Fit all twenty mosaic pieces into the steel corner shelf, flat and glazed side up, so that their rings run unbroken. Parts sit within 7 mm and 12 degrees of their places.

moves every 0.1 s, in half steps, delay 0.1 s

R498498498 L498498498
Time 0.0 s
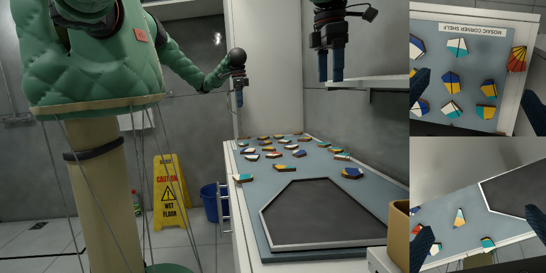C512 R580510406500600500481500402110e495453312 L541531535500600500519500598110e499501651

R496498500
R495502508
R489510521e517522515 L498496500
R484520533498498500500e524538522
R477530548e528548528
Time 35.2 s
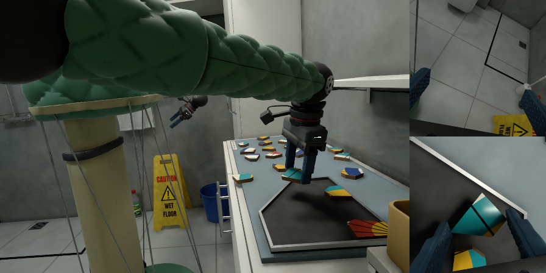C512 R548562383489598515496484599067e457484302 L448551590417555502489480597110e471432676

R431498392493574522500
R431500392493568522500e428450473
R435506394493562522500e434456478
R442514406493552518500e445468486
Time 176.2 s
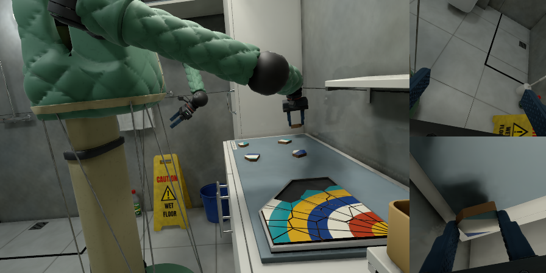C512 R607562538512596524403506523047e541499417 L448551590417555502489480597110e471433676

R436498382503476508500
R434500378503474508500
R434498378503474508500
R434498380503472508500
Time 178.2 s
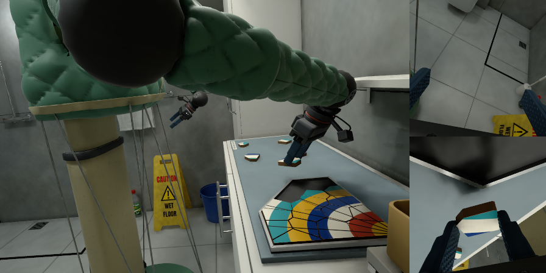C512 R555561407464586536427497432047e480487312 L448551590417555502489480597110e471432676

R471516394506486504500e458482473
R481528433504490502500
R490534473
R496524494
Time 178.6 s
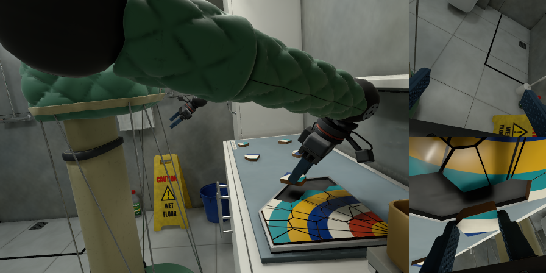C512 R550566388459584536433500426047e469483306 L448551590417555502489480597110e471432676

R498506500500500500500
hold
hold
R498498498
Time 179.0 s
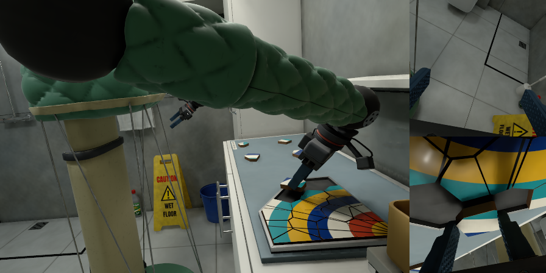C512 R550568388459584536433499426047e469484306 L448551590417555502489480597110e471432676

hold
hold
R500500500
hold
hold
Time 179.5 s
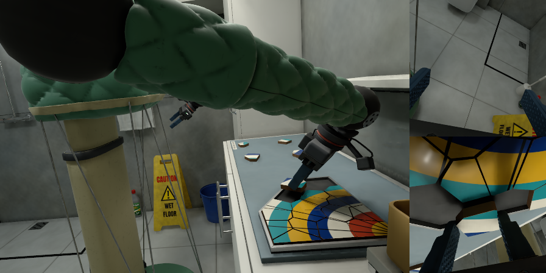C512 R550568388459584536433499426047e469485306 L448551590417555502489480597110e471432676

hold
R498500498498500498500
R498504498496500494500
R498506498496500494500
R496508498496500494500
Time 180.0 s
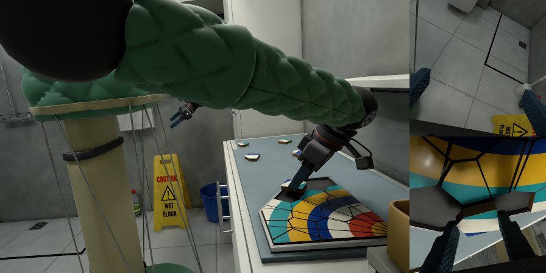C512 R550569388461586534433499426047e469485306 L448551590417555502489480597110e471432676

R496510498
R498510498
R498508498
R498506500
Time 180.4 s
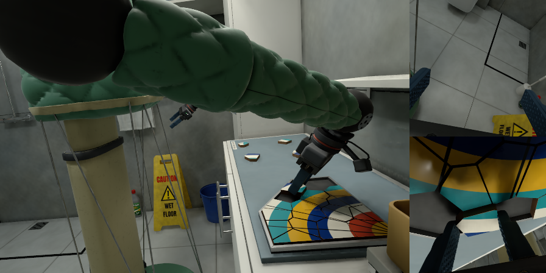C512 R550572388463587533433499426047e468485306 L448551590417555502489480597110e471432676

R498502500
hold
R498500498
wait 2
R498500498500500498510
R498500498500500498505
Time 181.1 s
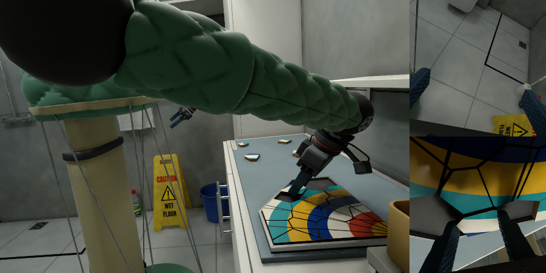C512 R550572388462587533433499426047e469486306 L448551590417555502489480597110e471432676

hold
hold
hold
hold
hold
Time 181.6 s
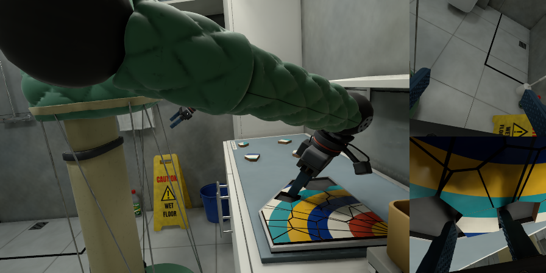C512 R550573388463587533433500426052e468486306 L448551590417555502489480597110e471432676

hold
R498482500500500500514
R498466506
R508458536498502498500
R519462571494502494500
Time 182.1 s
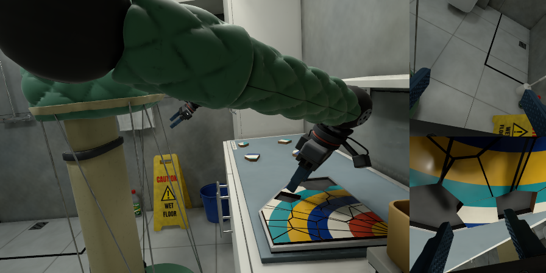C512 R550569389463587533433500426066e468485306 L448551590417555502489480597110e471432676

R527474604491502493500
R530490616491502493500e580524551
R532498626491502491500e588524560
R534498622491504491500
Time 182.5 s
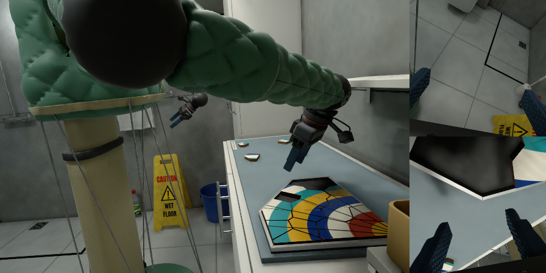C512 R557564412468591528432498427066e480487313 L448551590417555502489480597110e471432676

R532500622489504489500
R532498622489504489500
R532498622489504489500
R532498622489504487500
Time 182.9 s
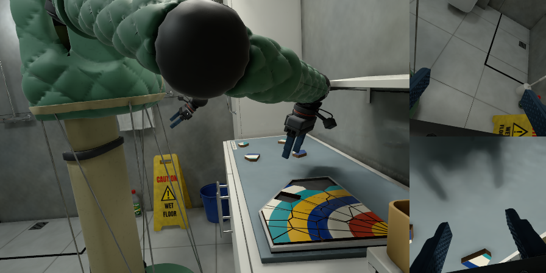C512 R564565439476595521429498429066e498492327 L448551590417555502489480597110e471432676

R532498624489502487500
R534498624487504487500
R534498622489504487500
R533498626489504487500
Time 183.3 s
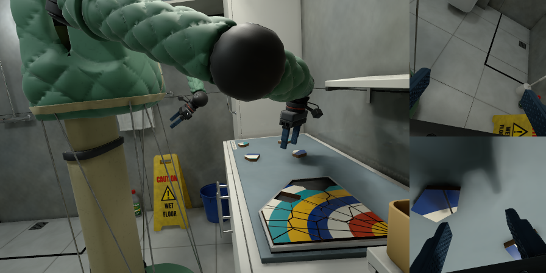C512 R572565465485598513427498431066e515496346 L448551590417555502489480597110e471432676

R532496620489504487500
R532496620491502487500
R532496624491502489500
R532498620491504491500
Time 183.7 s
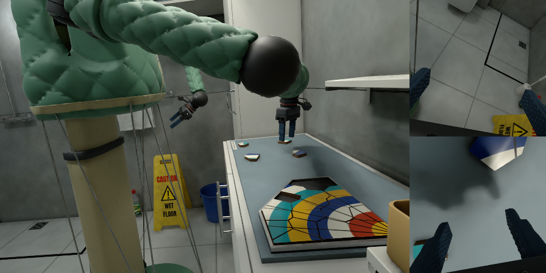C512 R579565489493600506426499433066e530497371 L448551590417555502489480597110e471433676

R530502612493502490500
R525508603495502490500
R517518567498502494500
R506524534
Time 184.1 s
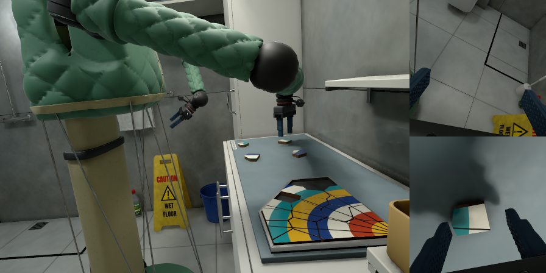C512 R586567515499600500424500435066e539497396 L448551591417555502489480597110e471433676

R500516506500500498500
hold
hold
R498498498
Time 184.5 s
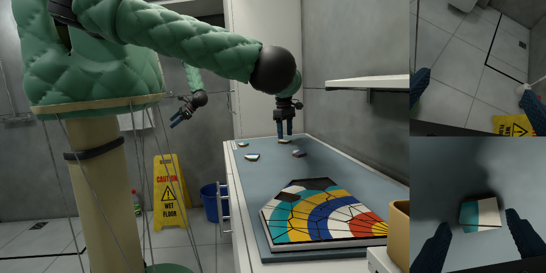C512 R587570518500600500424500435066e540498401 L448551590417555502489480597110e471433676

R498500500
R496506498
R496512496
R496514496
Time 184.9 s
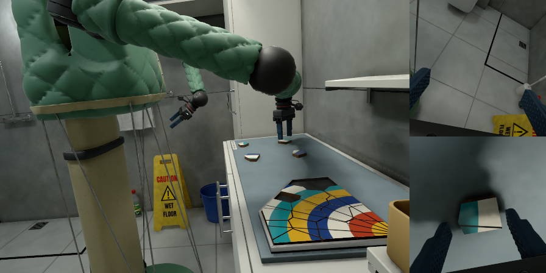C512 R587572518500600500424500435066e540499401 L448551591417555502489480597110e471433676

R498512498
R498508498
R498504498
hold
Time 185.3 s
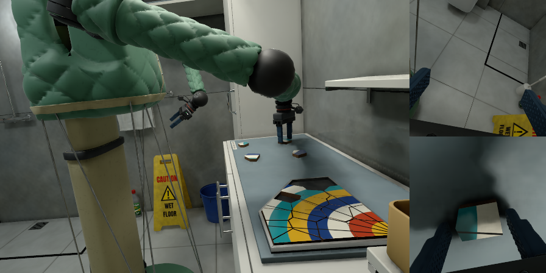C512 R587575517500600500424500435066e539500401 L448551590417555502489480597110e471433676

hold
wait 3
R498494498
hold
hold
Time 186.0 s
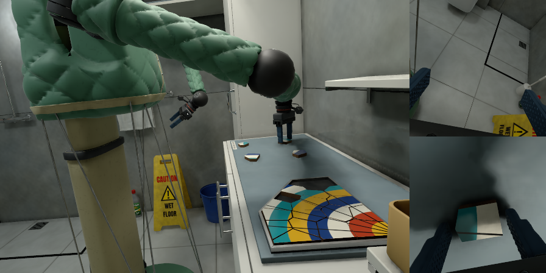C512 R587574517500600500424500435066e539500401 L448551590417555502489480597110e471433676

hold
R498496500500500500477
hold
hold
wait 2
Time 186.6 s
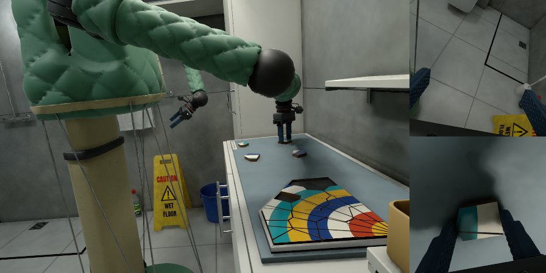C512 R587574518500600500424500435052e539500401 L448551590417555502489480597110e471433676

hold
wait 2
R496482498
R496464494500502500500
R490446471500508500500
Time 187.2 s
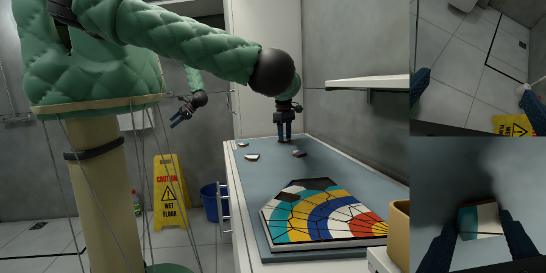C512 R586572518500600500424500435052e539499401 L448551590417555502489480597110e471433676

R480440441500516500500
R468454408500524500500
R460476386500528502500e465508400
R457492375500532502500
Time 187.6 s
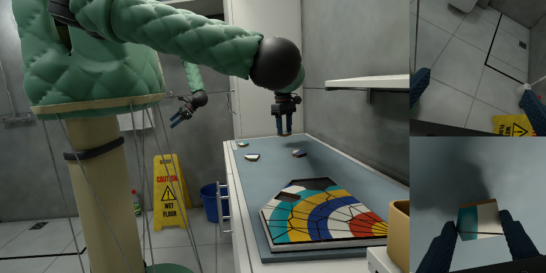C512 R582562503501600500416501445052e538495388 L448551590417555502489480597110e471433676

R457498375500534502500
R460498378500536500500
R460498376500538500500
R458500375500540500500
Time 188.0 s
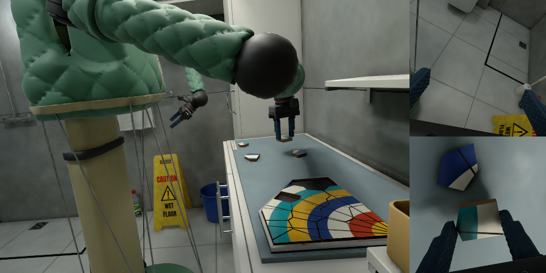C512 R574562477501600501405501468052e526497363 L448551590417555502489480597110e471433676

R455500373500542502500
R458498379500542502500
R460498378500540500500
R458500375500542500500
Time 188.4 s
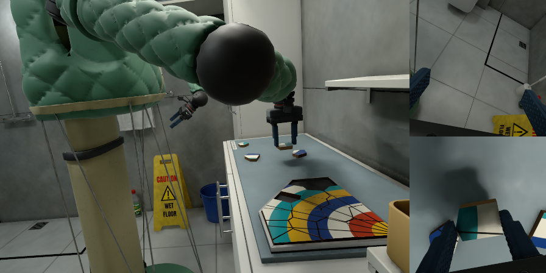C512 R565562451500600501400500499052e510497341 L448551590417555502489480597110e471432676

R457496373500542500500
R457498375498540502500
R460498376500538500500
R458498377500538500500
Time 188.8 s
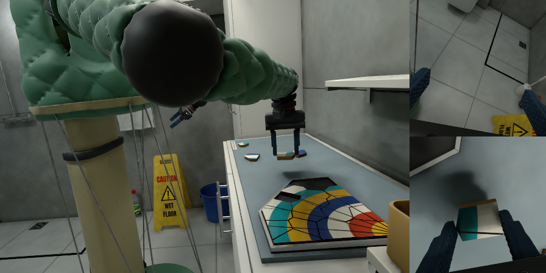C512 R556562424500600501404500529052e489494321 L448551590417555502489480597110e471432676

R458498375500536500500
R459498374500534500500
R460502374500532500500
R460506384500528502500
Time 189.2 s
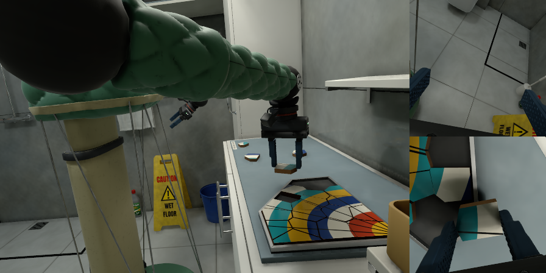C512 R548562398501600501415500553052e467487306 L448551590417555502489480597110e471432676

R463514400500522502500
R478524435498512500500
R490530471498506500500e490500497
R497520492e506502502
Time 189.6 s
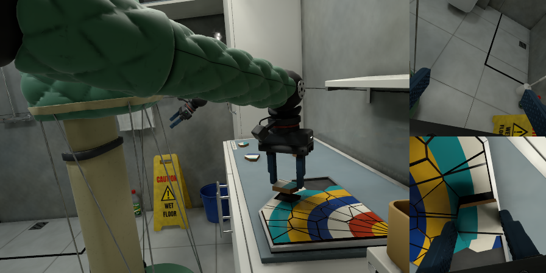C512 R542567380500600500423500564052e451481299 L448551590417555502489480597110e471432676

R500506498
hold
hold
hold
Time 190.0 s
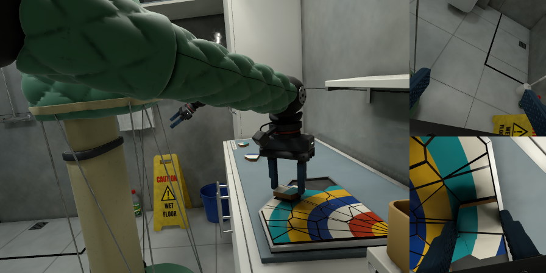C512 R542569380500600500423500564052e451481299 L449551590417555502489480597110e471432676

hold
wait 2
R498498500
hold
hold
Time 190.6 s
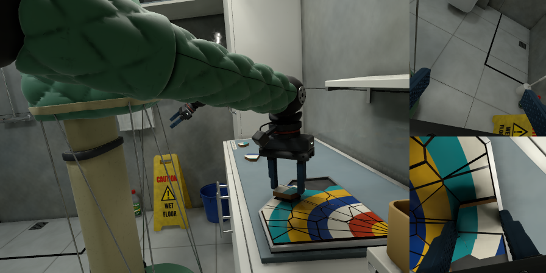C512 R542569380500600500423500564052e451481299 L448551590417555502489480597110e471432676

hold
R498504500502500498500
R498510500
R498514498
R498512498
